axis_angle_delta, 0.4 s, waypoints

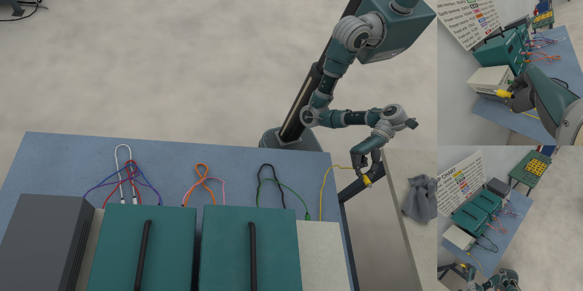R 514 -292 294, 83 -25 -50, -29 -96 0, 4, tips 16 33 124, 16 60 124, 7 45 63, -10 43 56, -22 42 51. Base. Camera 689 -917 1108, -44 22 -87, 31 95 8

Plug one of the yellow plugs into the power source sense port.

position: 0.8 2.2 9.1; rotation: -0.30 -0.95 -0.02 12.6; gripper: 0.0; thumb: 0.3 1.2 -0.4; index: 0.2 -1.0 -0.3; middle: 0.0 0.1 0.0; ring: 0.0 0.0 0.0; little: 0.1 -0.1 0.1
base: 0.0 0.0 0.0
